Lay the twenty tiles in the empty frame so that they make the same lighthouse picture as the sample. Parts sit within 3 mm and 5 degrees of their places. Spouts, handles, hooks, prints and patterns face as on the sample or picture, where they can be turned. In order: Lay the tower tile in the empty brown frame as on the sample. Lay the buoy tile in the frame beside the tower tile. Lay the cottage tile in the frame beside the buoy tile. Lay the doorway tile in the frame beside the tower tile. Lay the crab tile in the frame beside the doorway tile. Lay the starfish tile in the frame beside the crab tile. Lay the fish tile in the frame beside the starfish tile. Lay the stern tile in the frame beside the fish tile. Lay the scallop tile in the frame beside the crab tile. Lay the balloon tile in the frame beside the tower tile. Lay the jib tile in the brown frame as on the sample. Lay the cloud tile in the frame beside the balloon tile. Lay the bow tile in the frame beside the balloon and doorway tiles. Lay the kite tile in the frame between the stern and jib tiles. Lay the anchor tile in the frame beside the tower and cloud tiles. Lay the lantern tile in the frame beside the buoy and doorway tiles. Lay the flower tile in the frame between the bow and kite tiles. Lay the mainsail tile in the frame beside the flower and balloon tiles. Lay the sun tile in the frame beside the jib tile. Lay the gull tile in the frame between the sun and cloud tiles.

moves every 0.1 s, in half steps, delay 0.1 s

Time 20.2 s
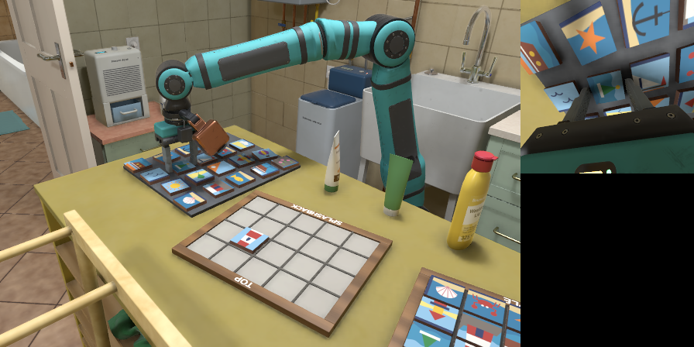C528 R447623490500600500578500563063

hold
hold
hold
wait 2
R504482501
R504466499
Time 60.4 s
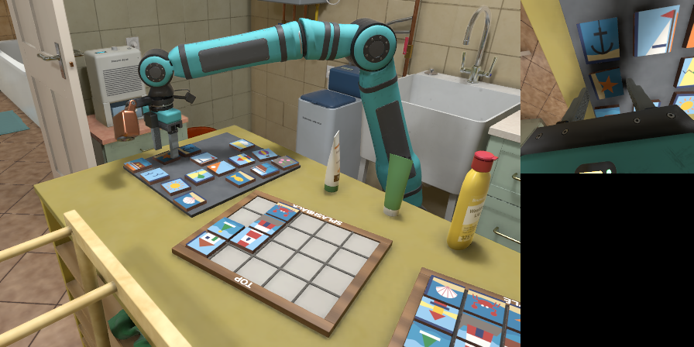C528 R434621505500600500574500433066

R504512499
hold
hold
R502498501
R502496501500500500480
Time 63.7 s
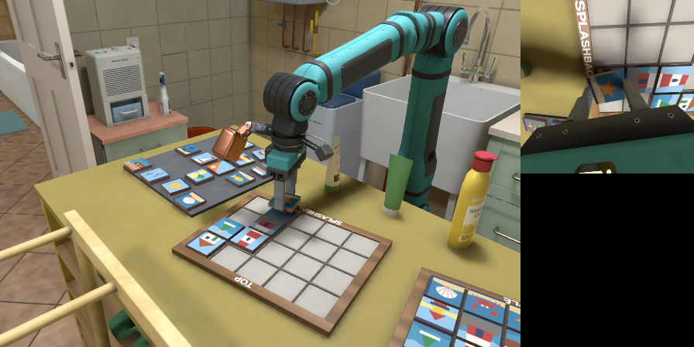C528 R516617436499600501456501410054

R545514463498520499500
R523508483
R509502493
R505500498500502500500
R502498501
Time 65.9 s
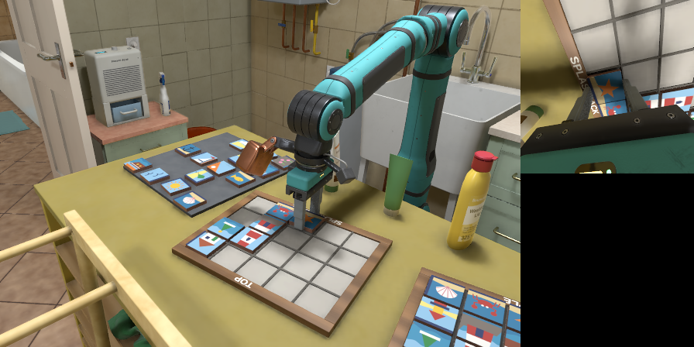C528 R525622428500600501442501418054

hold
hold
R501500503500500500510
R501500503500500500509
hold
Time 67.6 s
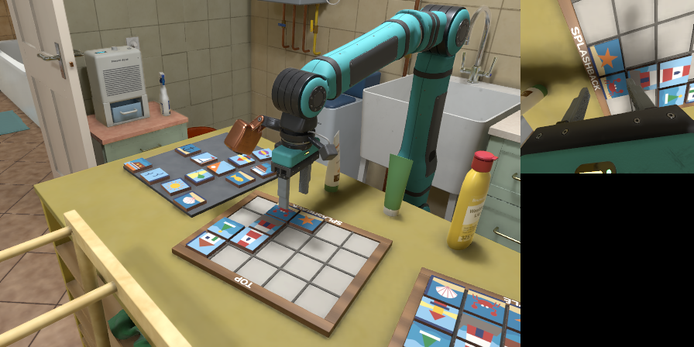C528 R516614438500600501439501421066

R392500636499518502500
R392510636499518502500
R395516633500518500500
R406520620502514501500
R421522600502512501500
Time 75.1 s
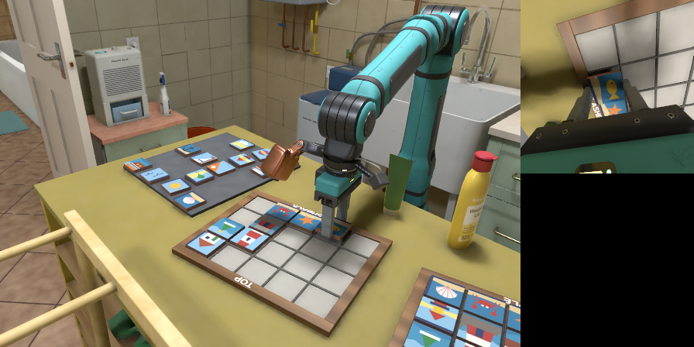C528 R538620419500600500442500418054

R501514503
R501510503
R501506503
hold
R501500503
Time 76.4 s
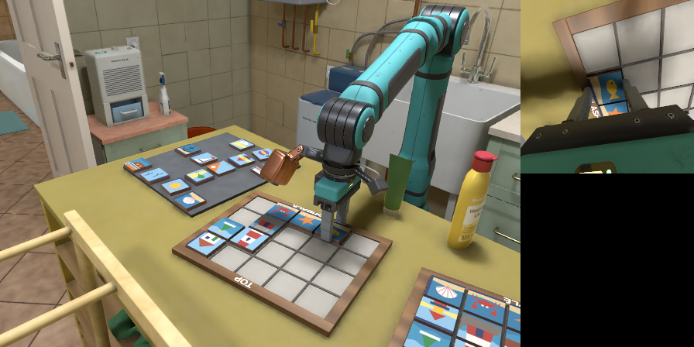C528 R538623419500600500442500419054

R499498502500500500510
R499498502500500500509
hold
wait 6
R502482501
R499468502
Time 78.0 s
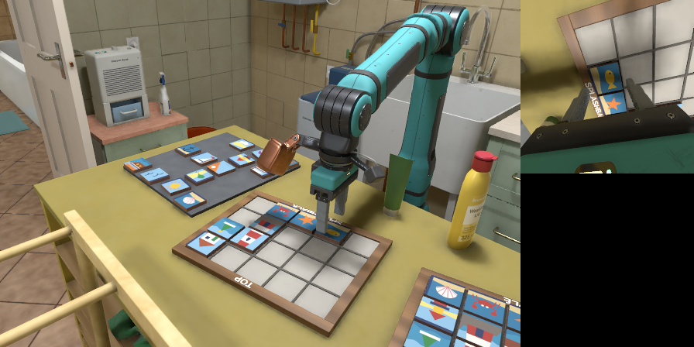C528 R535617421500600500441500419066

R360478587500508500500
R343486598500508500500
R335490604500508500500
R333494605501508503500
R330496606501508503500
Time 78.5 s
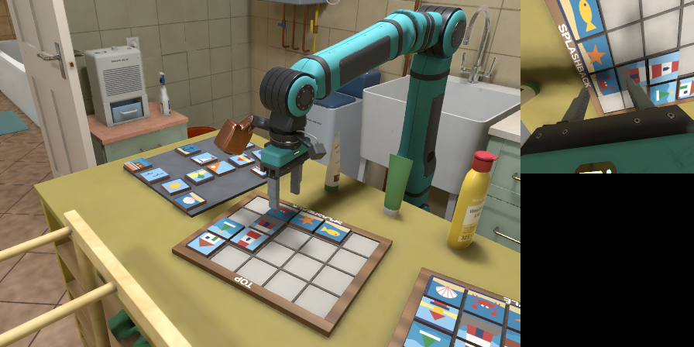C528 R510613436501600500438500422066

R330498606501508503500
R330498606501510503500
R330498606501510503500
R330498606501510503500
R332500607501508503500
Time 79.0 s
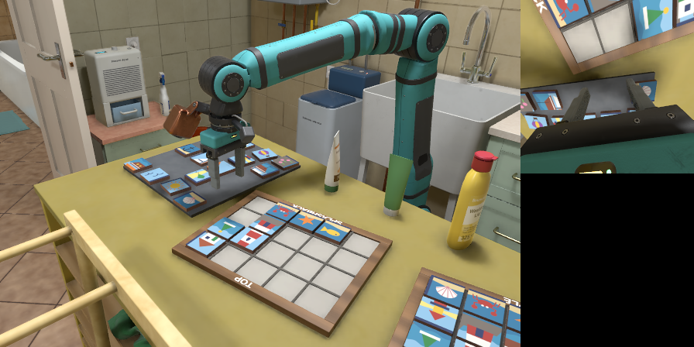C528 R475613457501600500433500426066

R333504605502508501500
R333508605502508501500
R331512605501508503500
R333516603501508503500
R341518600501508503500
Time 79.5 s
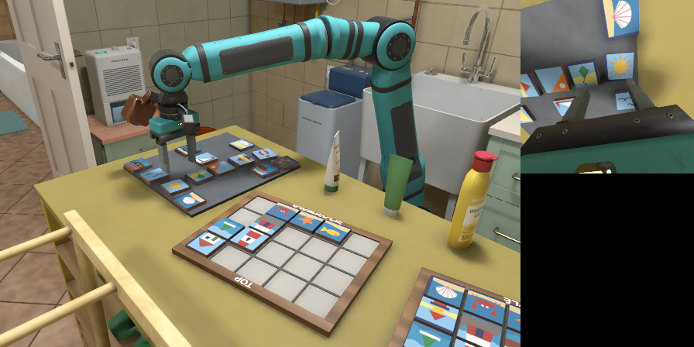C528 R446614474501600500430501429066

R359518589
R382518573499506502500
R417512552
R449508531
R476504515502502501500
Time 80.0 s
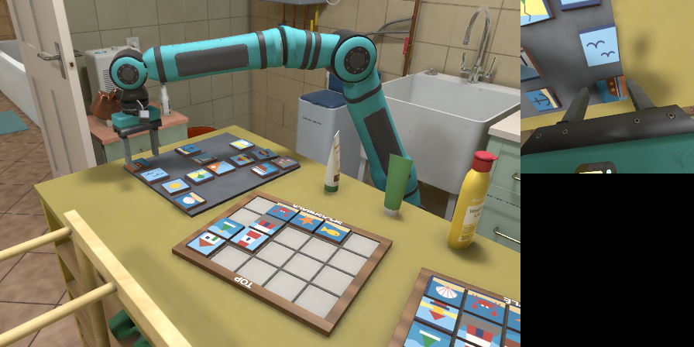C528 R420617491500600500427500432066

hold
hold
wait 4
R504496499
R505496498
hold
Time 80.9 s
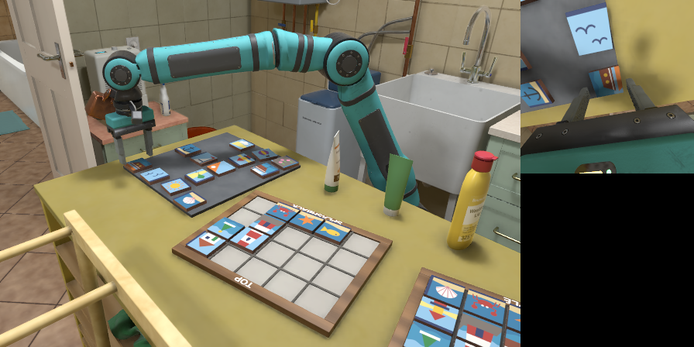C528 R417618493500600500426500433066

hold
hold
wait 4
R504506501499500502500
R504516501
R504522499
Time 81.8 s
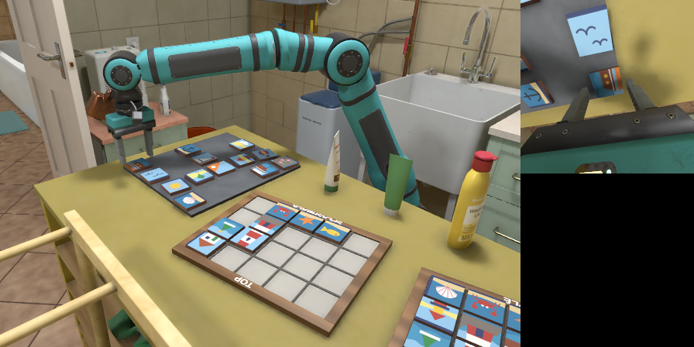C528 R417619492500600500426500433066

R503522499
R503516499
R502510501
R502504501
hold
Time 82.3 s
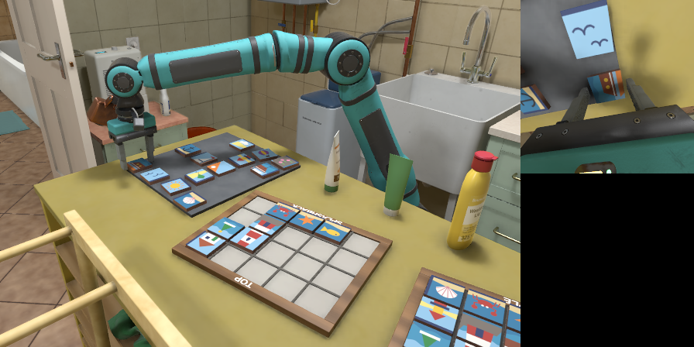C528 R417623492500600500426500433066

hold
R503498499500498500480
hold
hold
hold
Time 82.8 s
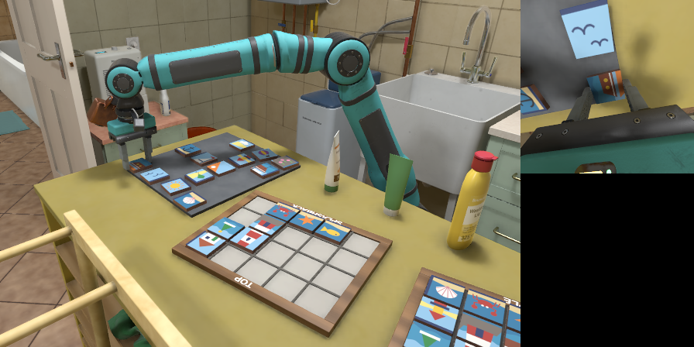C528 R417623492500600500427500432054

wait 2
R504480501500500500490
R504466499
R513454494
R528452486
R555458468500498500500
R585462449
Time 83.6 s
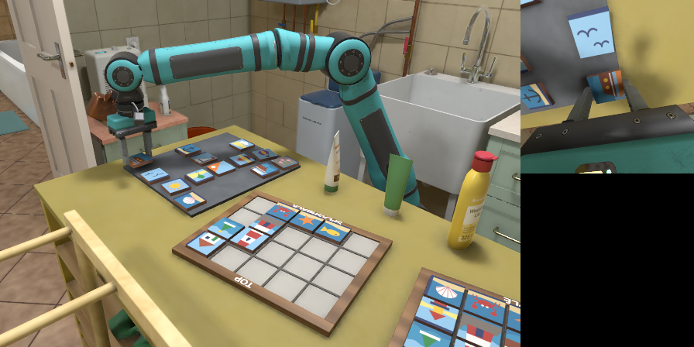C528 R418618492500600500427500432054

R620468427500494500500
R644474412500494500500
R660482403500492500500
R668490399498492499500
R671494398498492499500
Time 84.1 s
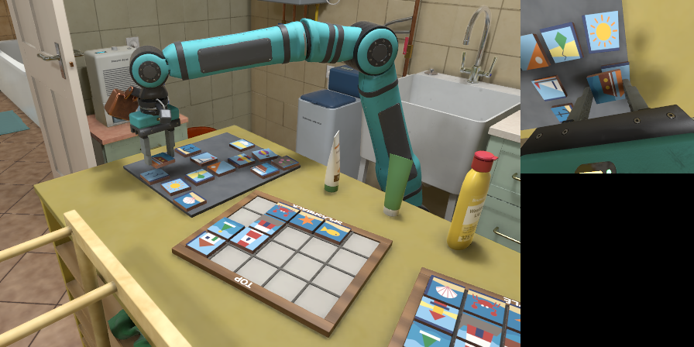C528 R439613479499600500429500430054

R671496396498492499500
R671496396
R671496396500492500500
R673498397
R673498397501492498500
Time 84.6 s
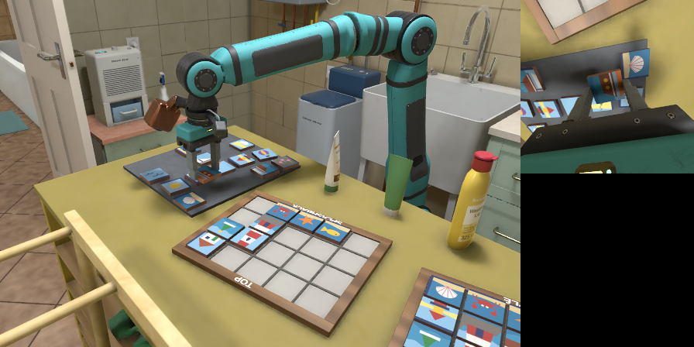C528 R470613460499600500432499427054

R671498396499492497500
R671498396499492497500
R671500396498492499500
R671502396498492499500
R671508396498492499500
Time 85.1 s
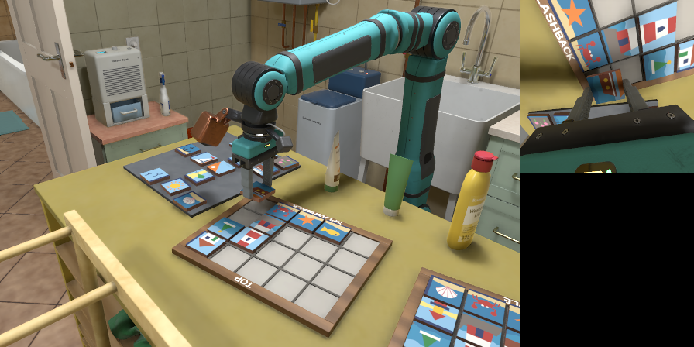C528 R502613440499600500436500423054

R671514396499492497500
R669518397499492497500
R663522402
R644522412500494500500
R621520425
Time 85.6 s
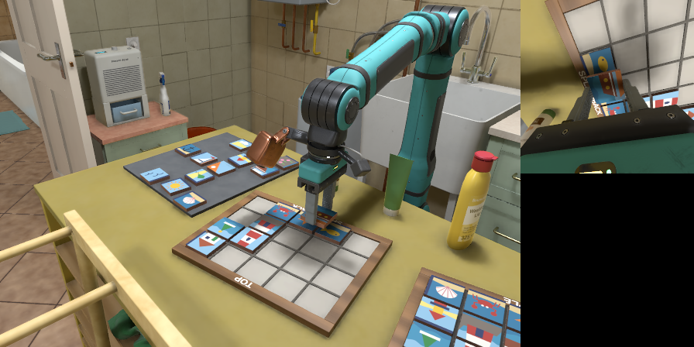C528 R533616421499600500440500420054

R586516447500496500500
R553512468
R527506484499498497500
hold
hold
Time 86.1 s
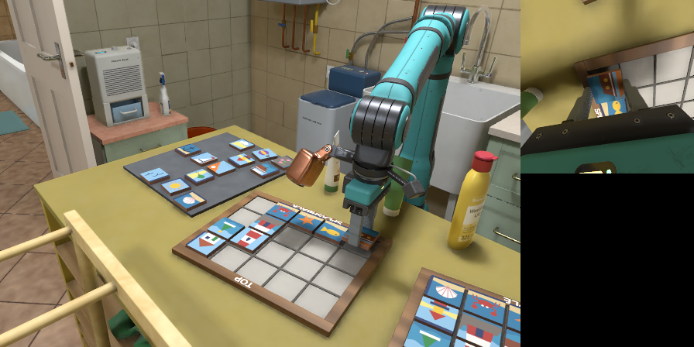C528 R550619411499600500442500419054

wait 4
R499498502
R499498504
hold
R499498504
hold
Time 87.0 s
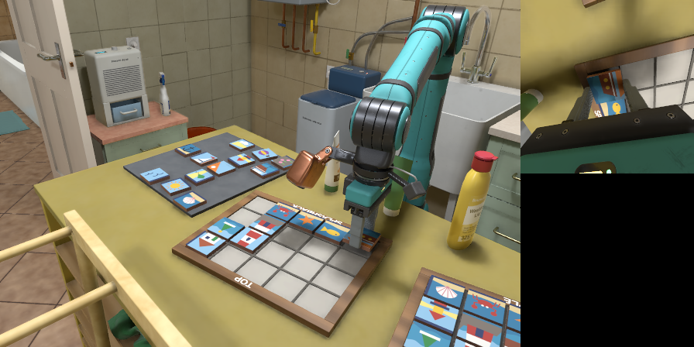C528 R550619410500600500442500419054

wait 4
R501504503
R503510503
R503516503
R501516503
R501512503
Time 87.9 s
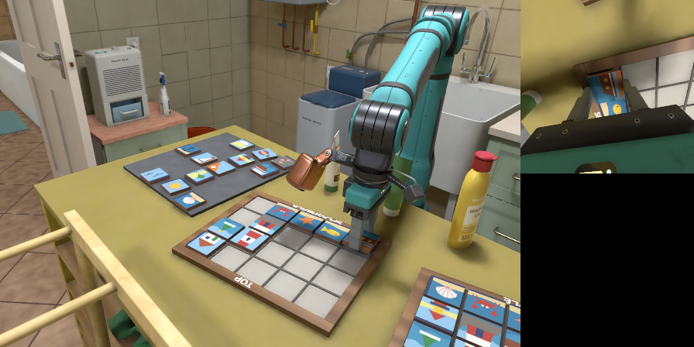C528 R550622410500600500442500419054

R501508503
R501504503
hold
hold
hold
R499498502500500500510
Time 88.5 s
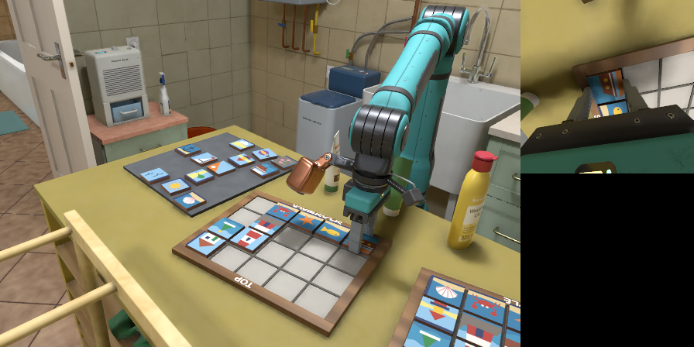C528 R550623410500600500442500419054

R499498502500500500509
hold
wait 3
R501482503
R499468502
R492456506
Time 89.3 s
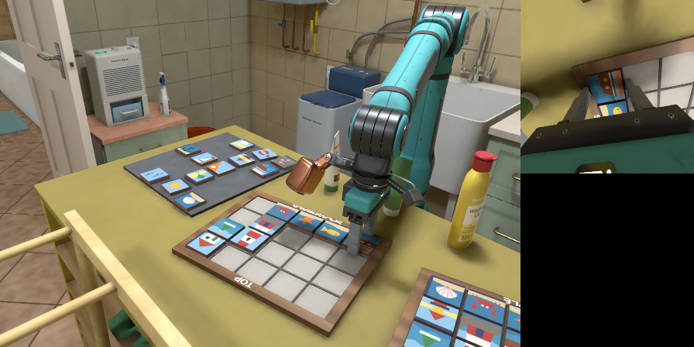C528 R550622410500600500442500419063

R479454512499502502503
R450460523
R422464535500506500500
R389472546500506500500
R366480557500508500500
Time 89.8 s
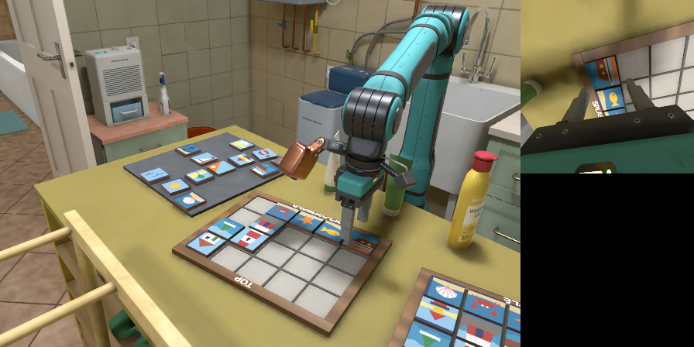C528 R542615414499600500440500420066

R349486564500510500500
R343490569500510500500
R341494570500510500500
R339498569500510500500
R339500569499510502500
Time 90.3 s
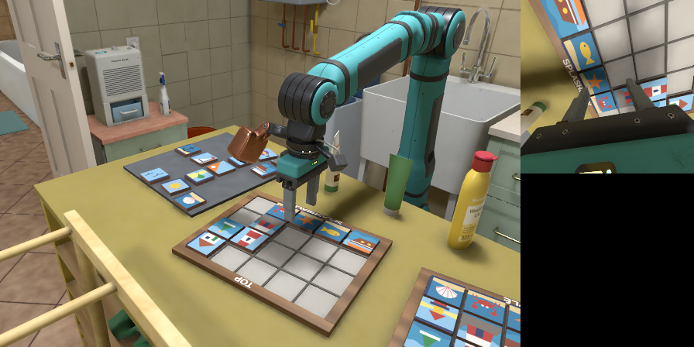C528 R517613424500600500436500423066

R339502569501510503500
R339506569501510503500
R339512569501510503500
R341516568501510503500
R346518565499510502500
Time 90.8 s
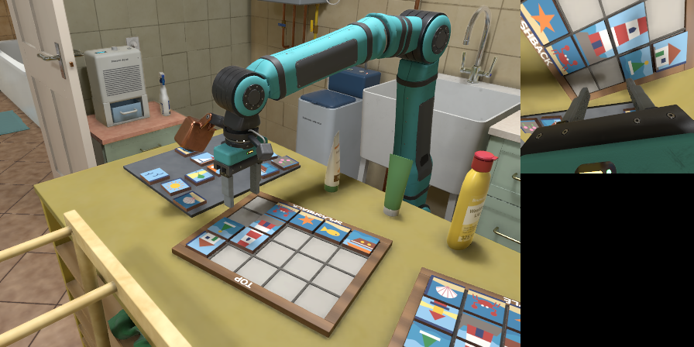C528 R484614437500600500431500428066

R364518557500510500500
R388518548
R421514534
R452510522501504503500
R477504511501502503500
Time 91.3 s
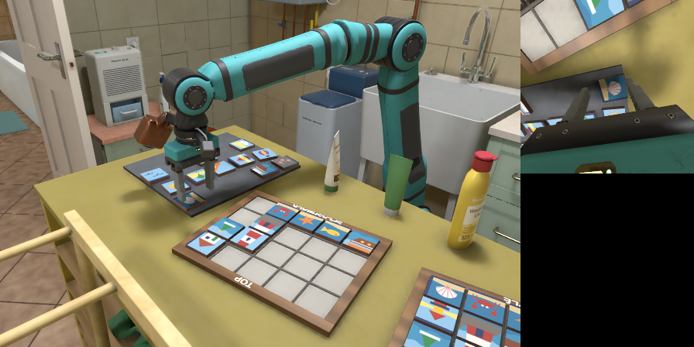C528 R462617447501600500428500431066

hold
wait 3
R502498501
hold
hold
R504498499
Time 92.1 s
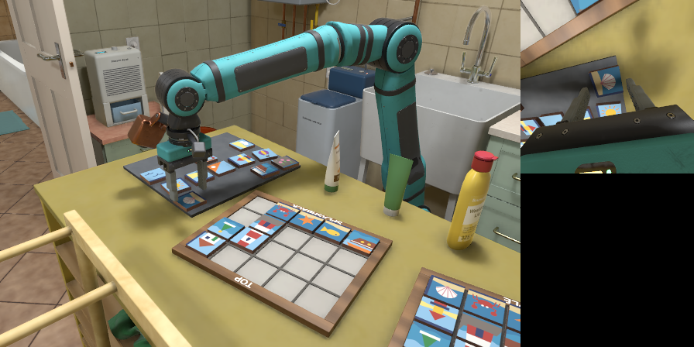C528 R459618448500600500427500432066

hold
hold
R503496499
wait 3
R503508499
R503518499
R503524499
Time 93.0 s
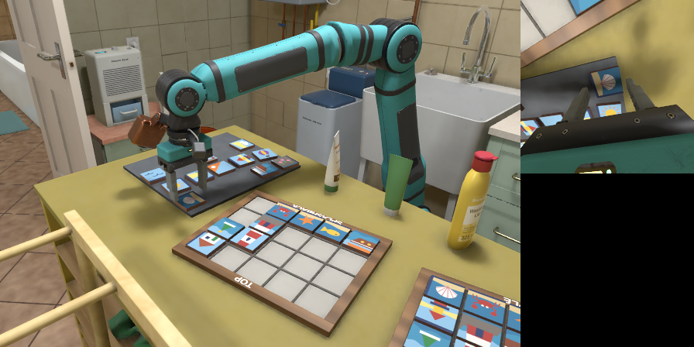C528 R459618448500600500427500432066

R503522499
R504516501
R504510501
R502506501
hold
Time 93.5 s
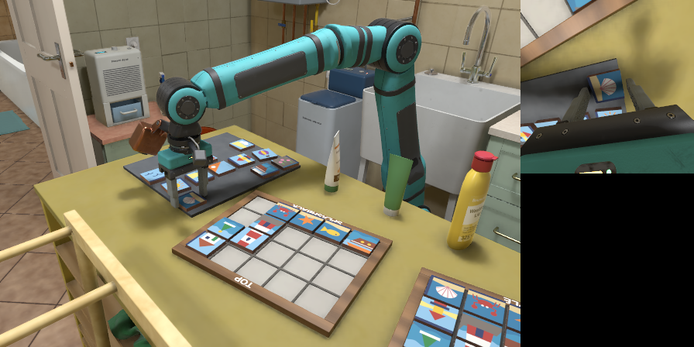C528 R459623448500600500427500432066

hold
R503498499500500500480
hold
hold
hold
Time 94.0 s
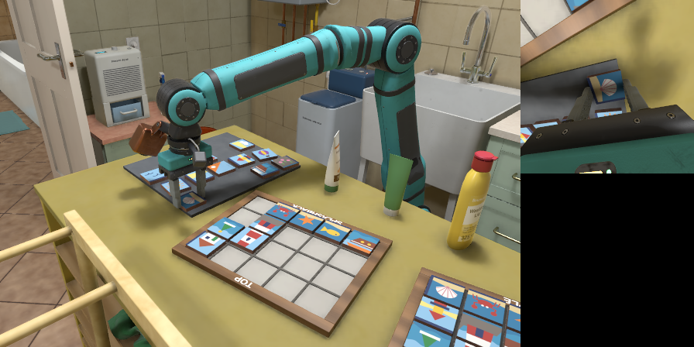C528 R459623448500600500427500432054

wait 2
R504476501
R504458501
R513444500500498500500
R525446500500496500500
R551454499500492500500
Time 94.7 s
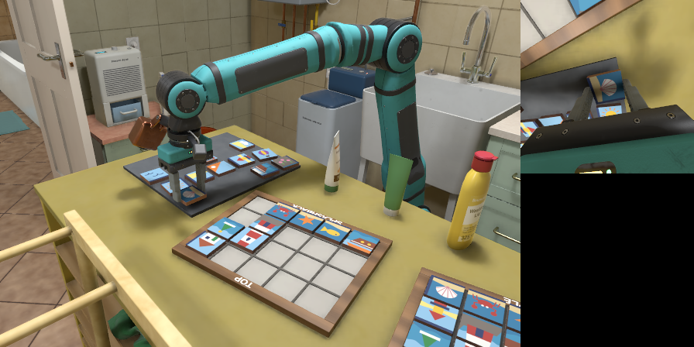C528 R460618448500600500427500431054

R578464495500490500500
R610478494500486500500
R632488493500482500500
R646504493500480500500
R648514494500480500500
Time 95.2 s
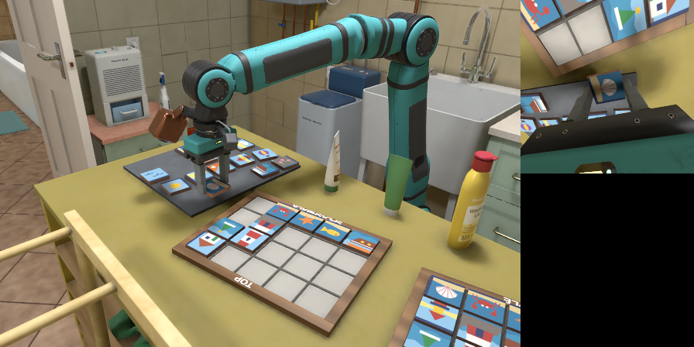C528 R479613447500600500434500425055

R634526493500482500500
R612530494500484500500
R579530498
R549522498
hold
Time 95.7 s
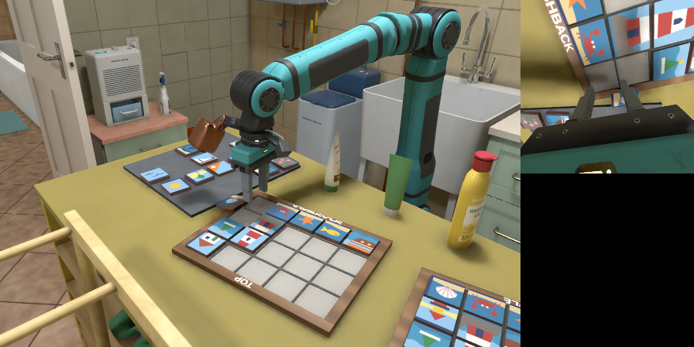C528 R498618446499600500441500419046

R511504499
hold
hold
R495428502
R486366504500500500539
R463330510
